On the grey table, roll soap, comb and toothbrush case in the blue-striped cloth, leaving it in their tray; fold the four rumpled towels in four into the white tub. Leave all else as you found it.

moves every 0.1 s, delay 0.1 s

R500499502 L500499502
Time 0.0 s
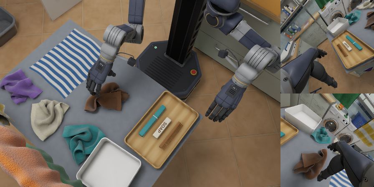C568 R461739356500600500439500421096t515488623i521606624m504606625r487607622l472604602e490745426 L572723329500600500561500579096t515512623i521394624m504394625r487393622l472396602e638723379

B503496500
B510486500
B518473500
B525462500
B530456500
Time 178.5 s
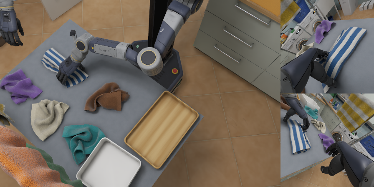C568 R353749421501599486507486401050t515515625i521579625m504579626r488580622l473582609e401734499 L413772386501600500589499546096t515512623i521394624m504394625r488393622l472396602e509709367

L507499495501500498500
L507499495
L506498495501500499500
L506498495501500499500
L507498494501500498500
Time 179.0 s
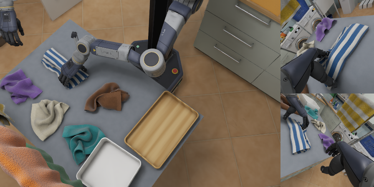C568 R353750421501599486507486401050t515515625i521579625m504579626r488580622l473582609e401734499 L416772383503600502589496546096t515512623i521395624m504394625r488393622l472396602e511709365

L507498495
L506498495500500499500
L507499496501500499500
L507499495501500498500
L507499495e502496498
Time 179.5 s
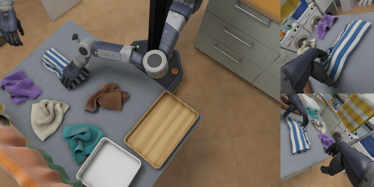C568 R353750421501599486507486401050t515515625i521579625m504579626r488580622l473582609e401734499 L419771380506600504589493546096t515512623i521395624m504394625r488393622l472396602e514709364

L506498495501500499500
L506498495501500499500
L504498493501500498500
L502498493501500498500
L501499493501500498500
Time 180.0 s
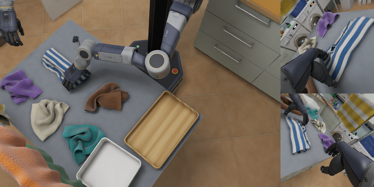C568 R353749421501599486507486401050t515515625i521579625m504579626r488580622l473582609e401734499 L422771377509599505588489545096t515512623i521395624m504394625r488393622l472396602e516707363

L500499493501500497500
L498498493501500497500
L498498493501500498500
L497498493501500499500
L497499494501500499500
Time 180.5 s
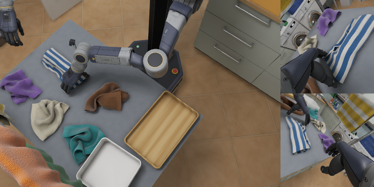C568 R353750421501599486507486401050t515515625i521579625m504579626r488580622l473582609e401734499 L421770373514599507588484545096t515512623i521395624m504394625r488393622l472396602e514707364

L497499494
L497499494
L497499494500500500500
L497499494
L497499494
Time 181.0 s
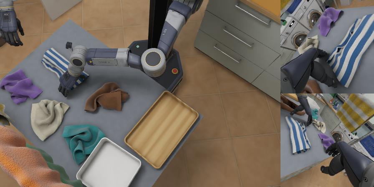C568 R353749421501599486507486401050t515515625i521579625m504579626r488580622l473582609e401734499 L418770370515598508588483545096t515512623i521395624m504394625r488393622l472396602e512707365

L497500494
L497500494
L497499495
Le495498502
hold
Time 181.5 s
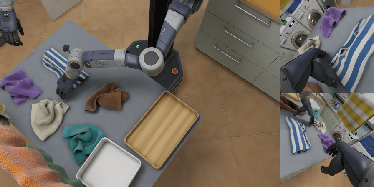C568 R353750421501599486507486401050t515515625i521579625m504579626r488580622l473582609e401734499 L416770367515598508588483545096t515512623i521395624m504394625r488393622l472396602e510707366

hold
hold
L501493501499498502500t500486502i500508501m500508500r500509500l500506503
L500486502498495504500t500483502i500512501m500512500r500512500l500509505
L499484502497494505500i500513500m500512500r500510499
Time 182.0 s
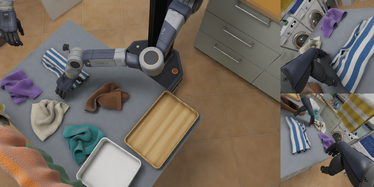C568 R353750421501599486507486401050t515515625i521579625m504579626r488580622l473582609e401734499 L416768367513599507587485547090t515505624i521400626m504399625r488399622l472399604e510706365

L497486503497494505500t500496500i500504500m500505500r500509499l500506503
L493490505497494504500t500499500i500504500m500505500r500504500l500502501e492494503
L489495506498495503500t500498500m500501500r500504500l501503501e487494506
L487498506499496502500t500487500i500508500m500503500
L487499506499496502500t500497500i500502500r500501500
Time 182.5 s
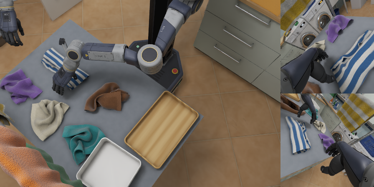C568 R353750421501599486507486401050t515515625i521579625m504579626r488580622l473582609e401734499 L411763369505600504582493557070t515495625i521411625m504408625r488410621l472407608e508703366

L487499507499496502500t500488499i500506500m500506499
L487499507498496502500t500507500i500497500m500501500
L487499506498496502500
L487499506499496502500t500509500
L487499506499496502500
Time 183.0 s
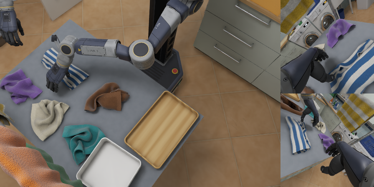C568 R353749421501599486507486401050t515515625i521579625m504579626r488580622l473582609e401734499 L403763372502600502578497563067t515494625i521412626m504411625r488410621l473408608e501703371

L488500506499496502500
L491503506499497501500
L494505506499498501500
L498507504
L500508503
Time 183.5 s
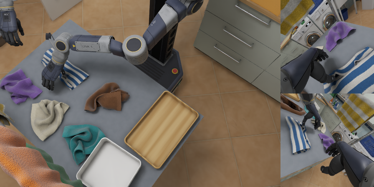C568 R353750421501599486507486401050t515515625i521579625m504579626r488580622l473582609e401734499 L397765375500600500574500567070t515496625i521411625m504411625r488410621l473408608e495704377

L501508501
L502507501e499501502
L502506501
L501506500
L501507500
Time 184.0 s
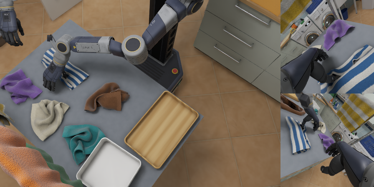C568 R353749421501599486507486401050t515515625i521579625m504579626r488580622l473582609e401734499 L397769375500600500574500567070t515496625i521411625m504411625r488410621l473408608e494705378

L502507500
L502506501
L501505500
L501503500
hold
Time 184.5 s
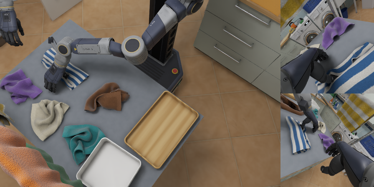C568 R353750421501599486507486401050t515515625i521579625m504579626r488580622l473582609e401734499 L397773375500600500574500567070t515496625i521411625m504411625r488410621l473408608e494707379

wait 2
L502499501t500493500i500508500m500508500r500509500l500511501
Lt500490500i500512500m500512500r500512500l500515501
Lt500490500i500511500m500512500r500512500l500513500
Lt500490500i500512500m500512500r500512500l500511500
Lt500491500i500512500m500512500r500512500l500512500
